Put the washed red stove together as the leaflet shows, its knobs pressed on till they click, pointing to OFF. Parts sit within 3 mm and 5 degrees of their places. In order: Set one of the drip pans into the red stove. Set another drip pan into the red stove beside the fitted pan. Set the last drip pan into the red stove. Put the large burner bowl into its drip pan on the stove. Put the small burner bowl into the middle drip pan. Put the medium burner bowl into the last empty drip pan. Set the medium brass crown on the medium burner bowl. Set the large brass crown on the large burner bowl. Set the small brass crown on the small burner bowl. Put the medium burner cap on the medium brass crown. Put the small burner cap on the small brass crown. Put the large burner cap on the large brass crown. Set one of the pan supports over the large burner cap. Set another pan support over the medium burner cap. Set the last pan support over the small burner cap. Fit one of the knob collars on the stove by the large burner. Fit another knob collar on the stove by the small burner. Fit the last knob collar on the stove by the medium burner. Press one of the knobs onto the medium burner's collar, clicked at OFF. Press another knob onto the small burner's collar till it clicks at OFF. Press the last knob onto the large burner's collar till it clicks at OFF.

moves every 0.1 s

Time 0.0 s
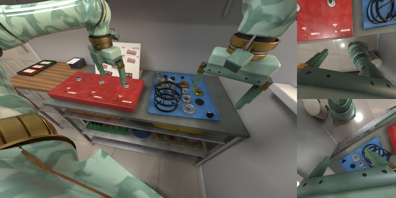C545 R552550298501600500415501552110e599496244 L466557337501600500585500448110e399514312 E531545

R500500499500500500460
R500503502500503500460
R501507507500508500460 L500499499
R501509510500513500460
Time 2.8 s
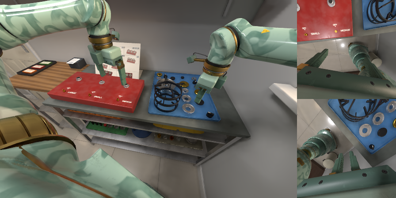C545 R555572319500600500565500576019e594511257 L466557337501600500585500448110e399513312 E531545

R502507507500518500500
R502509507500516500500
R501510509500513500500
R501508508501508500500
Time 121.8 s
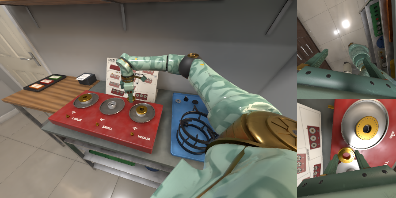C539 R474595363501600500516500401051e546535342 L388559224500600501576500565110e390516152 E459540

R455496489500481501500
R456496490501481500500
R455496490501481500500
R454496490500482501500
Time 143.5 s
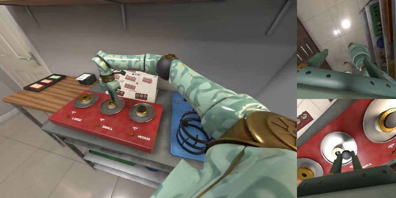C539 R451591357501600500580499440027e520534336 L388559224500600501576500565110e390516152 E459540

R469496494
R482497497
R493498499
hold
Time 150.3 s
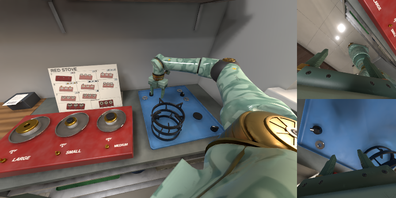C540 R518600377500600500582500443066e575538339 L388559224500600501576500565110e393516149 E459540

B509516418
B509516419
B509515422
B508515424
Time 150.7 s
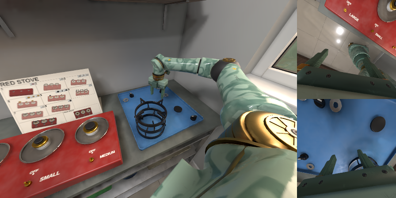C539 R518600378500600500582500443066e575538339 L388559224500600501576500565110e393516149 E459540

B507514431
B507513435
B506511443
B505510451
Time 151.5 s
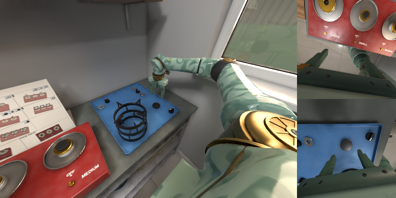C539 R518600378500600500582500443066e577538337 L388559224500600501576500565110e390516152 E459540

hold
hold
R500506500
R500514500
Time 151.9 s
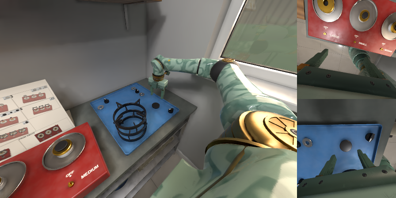C539 R518602378500600500582500443066e577538337 L388559224500600501576500565110e390516152 E459540

R500521500
R500524501
R500522500
R500516500
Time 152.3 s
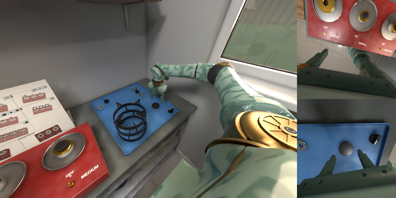C539 R517611378500600499582499443066e576542337 L388559224500600501576500565110e390516152 E459540

R500508500
hold
hold
R500499499
hold
hold
R500499499
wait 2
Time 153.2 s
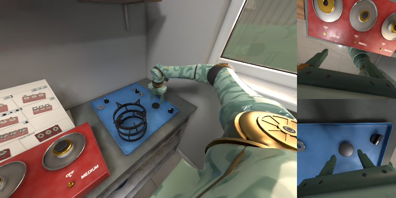C539 R517613378500600500582500443066e576543337 L388559224500600501576500565110e390516152 E459540

hold
R499507500501500500500
R499514500
R499519500
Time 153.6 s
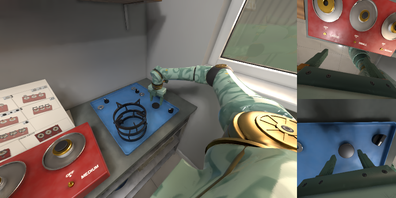C539 R517616378500600500582500443066e575544338 L388559224500600501576500565110e390516152 E459540

R500520500
R500516500
R500511500
R500505499
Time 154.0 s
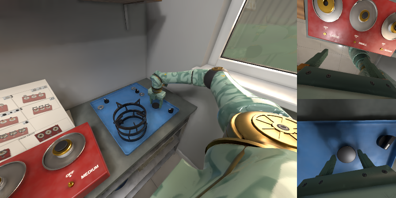C539 R517623378500600500582500443066e574547338 L388559224500600501576500565110e390516152 E459540

hold
hold
R500500500500500500460
R500500500500500500460
R500500500500500500460
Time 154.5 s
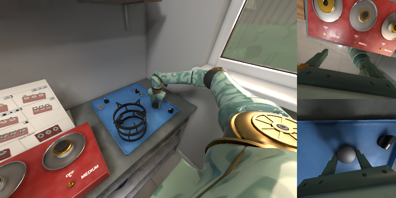C539 R517623378500600500582500443057e574547338 L388559224500600501576500565110e390516152 E459540

R500499500500500500490
R500498500500500500490
R500491500500500500490
R500481499
R496467497
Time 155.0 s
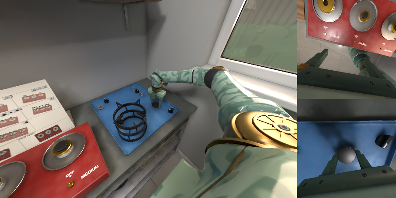C540 R517620378500600500582500443056e574545338 L388559224500600501576500565110e390516152 E459540

R490457494
R481454488
R472455484
R468456481500499500500
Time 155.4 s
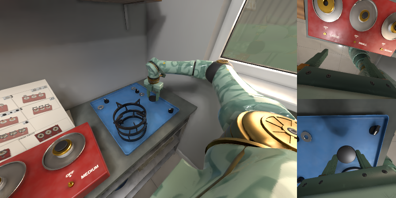C539 R509601373500600501582500443056e573539339 L388559224500600501576500565110e390516152 E459540

R468457480
R469457480499499501500e479478504
R467458479e477477503
R464467476500499500500e472482503
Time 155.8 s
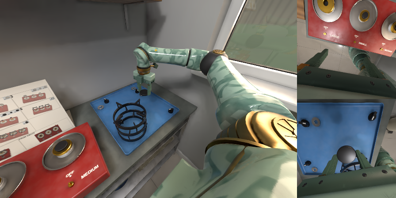C539 R495583365500600500583501444056e564531340 L388559224500600501576500565110e390516152 E459540

R459477471e466488503
R456488468500499500500e464494502
R455495467e462500501
R456499466e460500499
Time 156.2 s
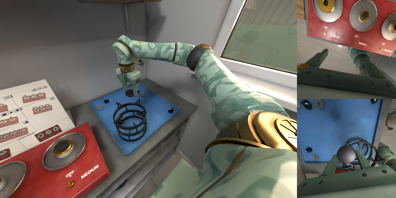C539 R477577352500600501583500445056e549527341 L388558224500600501576500565110e390516152 E459540

R457500465499499500500
R457499463
R457499463500499501500
R459500462500499501500
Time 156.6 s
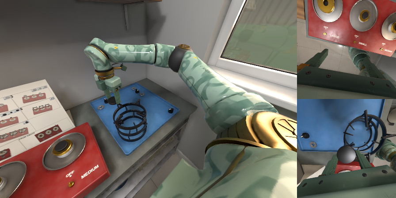C539 R461577339501600500584499446056e531527339 L388559224500600501576500565110e390516152 E459540

R460502461
R461506461500499501500
R462511461
R463515460500499501500
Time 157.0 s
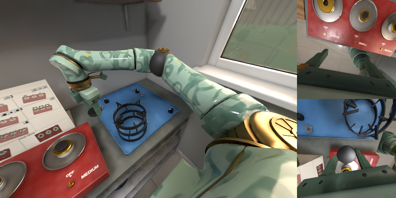C539 R441580320500600500585500447056e513529332 L388559224500600501576500565110e390516152 E459540

R465517461500499500500
R467517462
R470516464
R477512473
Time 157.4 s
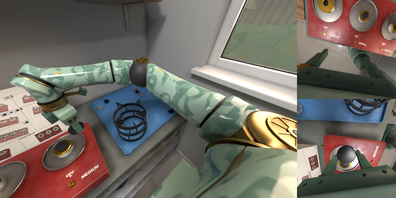C539 R427587304501600500585500448056e497533322 L388559224500600501576500565110e390516152 E459540

R485508482
R493504491
hold
hold
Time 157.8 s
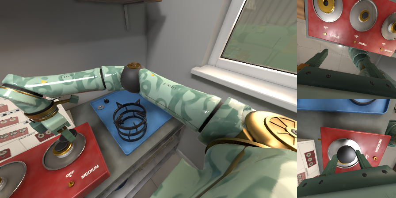C539 R423590299500600500585500448056e493535318 L388559224500600501576500565110e390516152 E459540

hold
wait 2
R501500501
hold
hold
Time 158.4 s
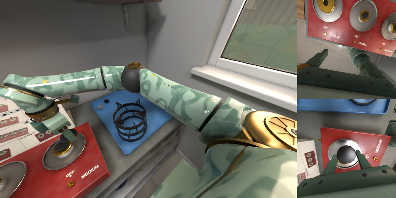C539 R423590300500600500585500448056e493535318 L388559224500600501576500565110e390516152 E459540

hold
B500501499
B500505499
B500510500
R499499499 B500516500
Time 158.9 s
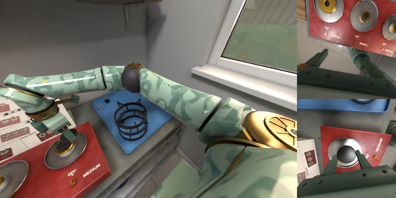C540 R423590300500600500585500448056e494535318 L388559224500600501576500565110e390516153 E459540

B500522500
B501527500
R500499499 B501531500
B500535500
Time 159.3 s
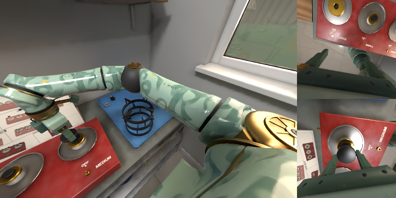C540 R423590300500600500585500448056e495535319 L388559224500600501576500565110e391516153 E459540

B500540500
B500544500
B501547500
B501550500
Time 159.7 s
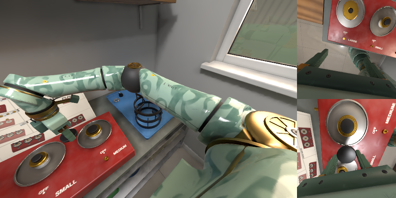C540 R423590300500600500585500448056e495535320 L388559224500600501576500565110e392516154 E459540

B501552500
B500553500
B500555500
B501556500
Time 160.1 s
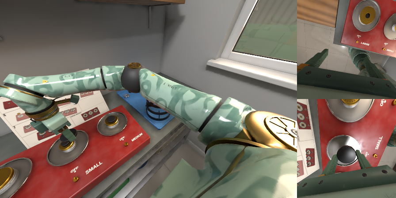C539 R423590300500600500585500448056e493535318 L388559224500600501576500565110e390516152 E459540

B501556500
B501556500
B501555500
B501554500
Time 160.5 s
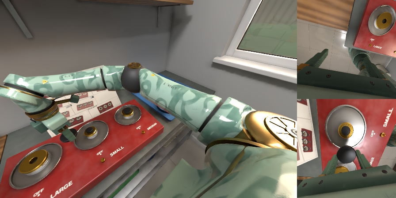C540 R423590300500600500585500448056e493535318 L388559224500600501576500565110e390516152 E459540

B500550499
B500549500
B501546500
B501542500
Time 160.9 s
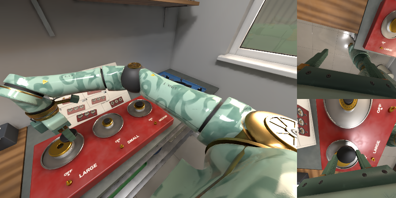C539 R423590300500600500585500448056e495535320 L388559224500600501576500565110e392516154 E459540

B500538500
B500533500
B500529500
B500524500
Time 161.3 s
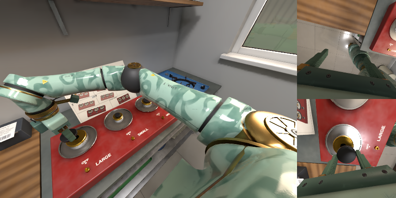C539 R423590300500600500585500448056e494535319 L388559224500600501576500565110e391516153 E459540

B500519500
B501514500
B501508500
hold
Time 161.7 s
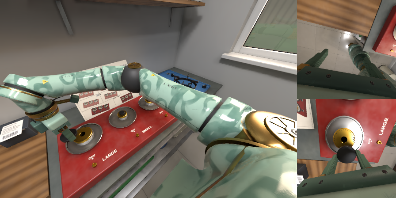C539 R423590300500600500585500448056e494535318 L388559224500600501576499565110e390516153 E459540

hold
hold
hold
hold
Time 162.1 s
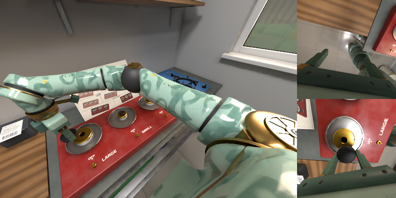C539 R423590300500600500585500448056e493535318 L388559224500600501576500565110e390516152 E459540

R504499506
R508500513
R511504517
R511509518
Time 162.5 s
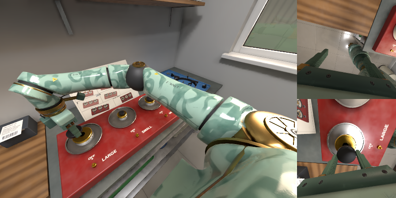C539 R425590304500600500585500448056e496535321 L388559224500600501576500565110e390516152 E459540

R507514512
R503516505
R501514501
R501511500
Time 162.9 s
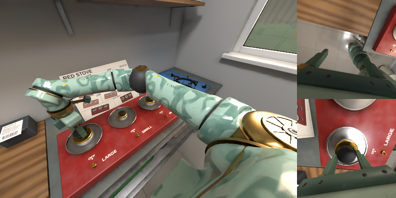C539 R427597307500600500585500448056e498539323 L388559224500600501576500565110e390516152 E459540

R501509500
R501507500
R501504500
hold
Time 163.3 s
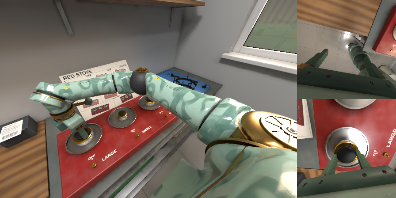C539 R427600308500600500585500448056e498541323 L388559224500600501576500565110e390516152 E459540

hold
R500501500500500500510
hold
R500500499
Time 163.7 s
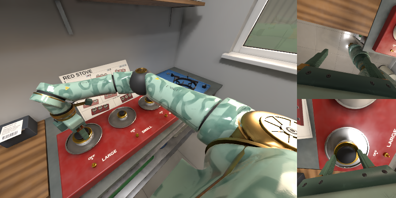C539 R427600308500600500585500448066e498541323 L388559224500600501576500565110e390516152 E459540

hold
R501494500
R501486500
R505480503
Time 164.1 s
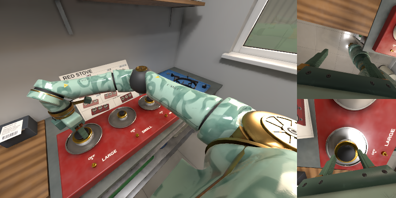C539 R428597308500600500585500448066e499540323 L388559224500600501576500565110e390516152 E459540

R513477508
R525481516
R538487524
R545493529
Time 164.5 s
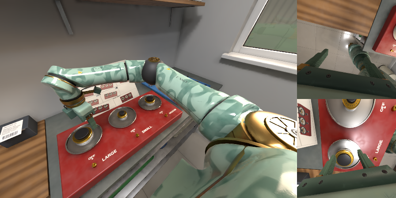C539 R440590316500600500585500447066e508535330 L388559224500600501576500565110e390516152 E459540

R547494531
R547495530
R548495530
R548495530
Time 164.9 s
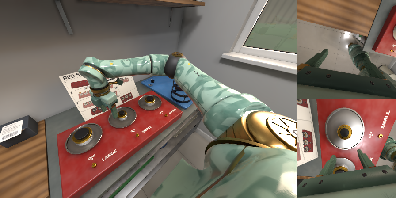C539 R459588328499600500585501447066e529533339 L388559224500600501576499565110e390516152 E459540

R548494531
R547494531
R547495530
R548495531
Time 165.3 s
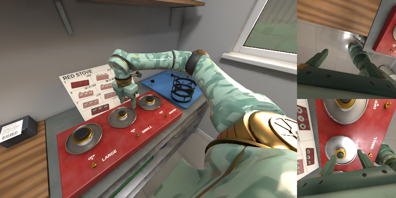C539 R480586341500600500585500448066e550532342 L388559224500600501576500565110e390516152 E459540

R547495530
R547495530
R547495530
R547494530
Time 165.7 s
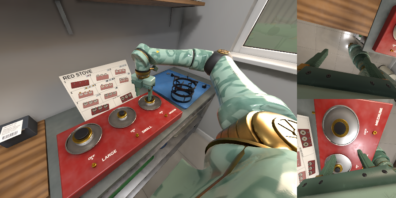C539 R500583354500600500585500448066e569531339 L388559224500600501576500565110e390516152 E459540

R547494530
R546494530
R546495530
R547495531501501500500
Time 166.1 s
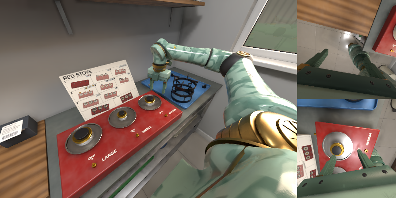C539 R519581367500600500585500447066e583532334 L388559224500600501576500565110e390516152 E459540

R548495531
R547494530
R547494530500500499500
R546494530
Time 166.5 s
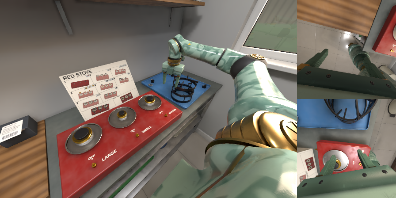C539 R539579380499600500585500447066e591533330 L388559224500600501576500565110e390516152 E459540

R547495531
R545495530
R544495529
R536495524
